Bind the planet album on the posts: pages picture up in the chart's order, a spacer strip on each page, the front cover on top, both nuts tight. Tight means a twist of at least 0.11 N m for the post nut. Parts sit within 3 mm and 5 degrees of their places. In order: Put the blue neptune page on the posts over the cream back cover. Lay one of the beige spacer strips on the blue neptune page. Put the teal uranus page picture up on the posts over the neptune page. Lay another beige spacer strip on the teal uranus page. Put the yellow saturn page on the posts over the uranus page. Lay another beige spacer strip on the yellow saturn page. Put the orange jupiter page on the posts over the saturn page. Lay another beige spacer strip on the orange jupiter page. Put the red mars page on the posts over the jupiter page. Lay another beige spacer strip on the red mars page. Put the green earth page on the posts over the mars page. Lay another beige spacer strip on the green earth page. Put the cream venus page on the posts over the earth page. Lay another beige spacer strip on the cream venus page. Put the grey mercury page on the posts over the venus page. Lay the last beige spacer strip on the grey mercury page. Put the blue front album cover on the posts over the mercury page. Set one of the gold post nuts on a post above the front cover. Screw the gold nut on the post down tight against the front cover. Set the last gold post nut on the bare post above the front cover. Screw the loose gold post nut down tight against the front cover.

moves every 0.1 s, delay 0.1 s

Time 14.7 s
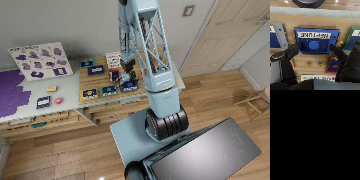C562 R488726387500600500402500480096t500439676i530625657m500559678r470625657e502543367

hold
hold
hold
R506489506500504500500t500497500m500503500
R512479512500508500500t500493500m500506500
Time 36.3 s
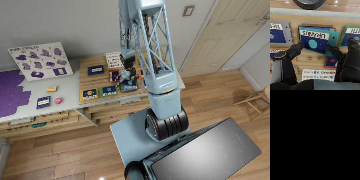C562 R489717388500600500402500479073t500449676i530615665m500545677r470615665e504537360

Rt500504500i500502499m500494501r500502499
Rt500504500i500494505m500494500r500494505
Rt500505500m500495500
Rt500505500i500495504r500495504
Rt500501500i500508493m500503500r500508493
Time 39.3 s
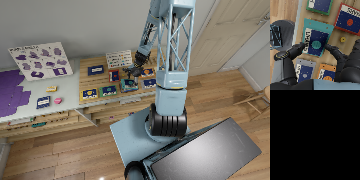C562 R493718390468594488465500594065t500455676i530625657m500543678r470625657e536542371

R502502500499512504500
hold
R501500500500502501500
hold
R500500499
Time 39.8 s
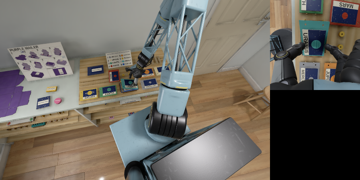C562 R493718390462592492481500598065t500455676i530625657m500543678r470625657e549545372

hold
R498502500
R498504500
R497506500
R497506500
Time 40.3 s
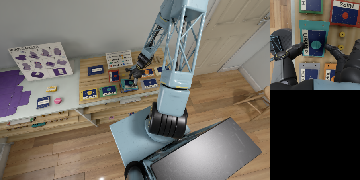C562 R493719390462592492480500598065t500455676i530625657m500543678r470625657e549546373

R497505500
R498504500
R499503499
R499502499
R499502500
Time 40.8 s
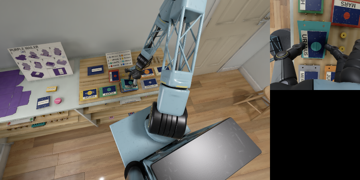C562 R491722390462592492480500598065t500455676i530625657m500543678r470625657e550548375

hold
R499501500
R499501499
hold
R500502500
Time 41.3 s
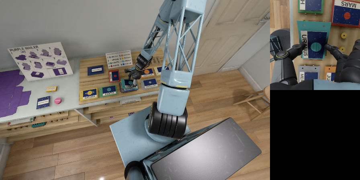C562 R491722390462592492480500598065t500455676i530625657m500543678r470625657e550549376

R500500500
hold
Rt500499500
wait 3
R500500500t500502500m500498500
R500500500499499500500t500506500m500495500
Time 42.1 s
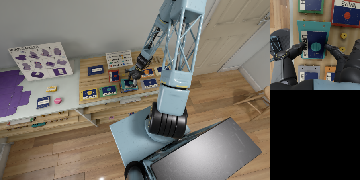C562 R491722390462592492480500598065t500455676i530625657m500543678r470625657e550549376

Rt500509500m500491500
R500500501500500499500t500507500m500494500
Rt500503499i500498502m500496499r500498502
Rt500503499i500494505m500495499r500494505
Ri500493506r500493506
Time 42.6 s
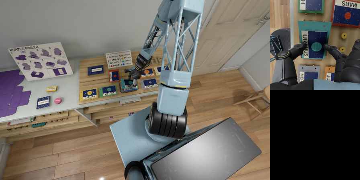C562 R491722390462592491480501598056t500459676i530624658m500539678r470624658e548549376

Ri500493506r500493506
Ri500492506r500492506
R501499500i500495504r500495504
R502497500
R502496500i500498501r500498501
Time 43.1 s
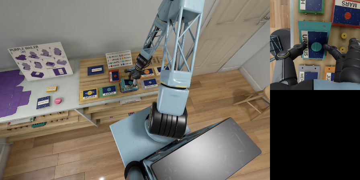C562 R491722390462592491480501598056t500459676i530614666m500539678r470614666e548548376

R502495500i500500499r500500499
R503494501i500500499r500500499
R505491501501500496500i500496502r500496502
R508489500502500491500i500493504r500493504e464479484
R508488500503500488500t500504499i500494504m500495499r500494504e454476480
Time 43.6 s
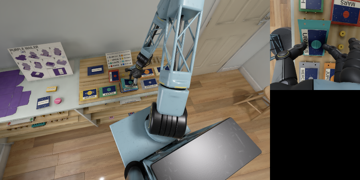C562 R493719390466594492480501598051t500461675i530610668m500535677r470610668e545545373

R508488500502500488500t500504500m500496500e451478478
R507489501502500490500t500502501i500518487m500499501r500518487
Rt500503501m500499501
Rt500502500i500513491m500497500r500513491
Rt500501500i500504496m500500501r500504496
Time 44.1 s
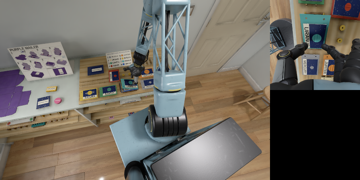C562 R497714391480598496480500598044t500465676i530622659m500532678r470622659e527535364

Rt500501500i500501499m500501500r500501499
Rt500501500i500502498m500501500r500502498
R499501500500500501500t500498500m500503500
R497504500499500506500t500494500m500506500e522507509
R494507499498500510500t500491500m500509500e538514516
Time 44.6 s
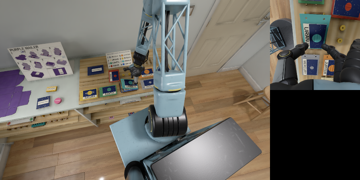C562 R497714390479598495480500598045t500465676i530622659m500533678r470622659e527536364

R493508499497500512500t500491500m500509500e546518518
R493508500497500512500e549521518
R495505500499500509500e537515511
Ri500503497e519507505
hold
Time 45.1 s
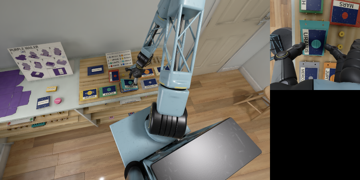C562 R493718390462592492480500598064t500456676i530623659m500542678r470623659e545543371

Rr500503497
hold
R499502500
R498504500
R497505500500501499500
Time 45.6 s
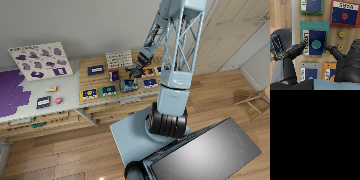C562 R492719390462592492480500598064t500455676i530622659m500543678r470622659e547545373

R498505500
R497505500500500499500
R498505500
R498505500
R499504499
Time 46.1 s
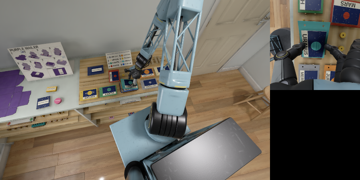C562 R491721390463593492480501598064t500455676i530622659m500543678r470622659e546547374

R499502500
R499501500
R499501500
R499502500
hold
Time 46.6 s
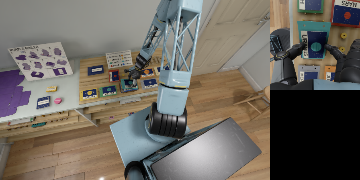C562 R491722390463593492480500598064t500455676i530622659m500543678r470622659e546548376

R500501500
R499501500
R499502500t500499500
R500500500
hold
hold
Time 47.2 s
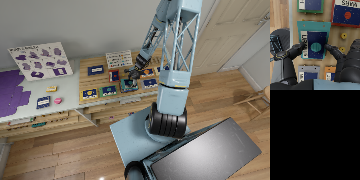C562 R491723390463593492480501598065t500455676i530622659m500543678r470622659e546548376

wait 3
Rt500500501i500502498m500499500r500502498
Rt500504500m500495500
Rt500508500m500492500
Rt500511500i500503497m500490500r500503497
Rt500505500m500495500
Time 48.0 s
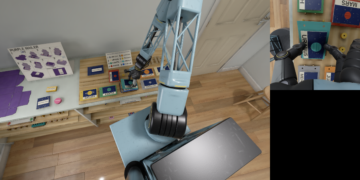C562 R491723390463593492480501598059t500457676i530621660m500539678r470621660e546548376

Rt500500499m500494500
Rt500503499m500496499
Rt500505499i500500499m500493498r500500499
R500500499i500497502r500497502
Ri500497503r500497503
